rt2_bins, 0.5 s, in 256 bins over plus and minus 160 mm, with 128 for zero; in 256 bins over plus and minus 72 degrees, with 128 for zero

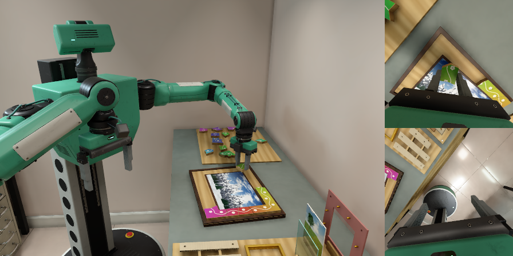R 448 -225 293, 0 -1 -100, 0 -100 1, 110. L 513 394 71, 0 0 -100, 98 -21 0, 38. Base. Camera 981 -581 638, -57 75 -35, 80 60 -1

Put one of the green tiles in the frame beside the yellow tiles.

0 128 128 128 128 128 128 0 176 109 125 128 128 196 190 128 128 128
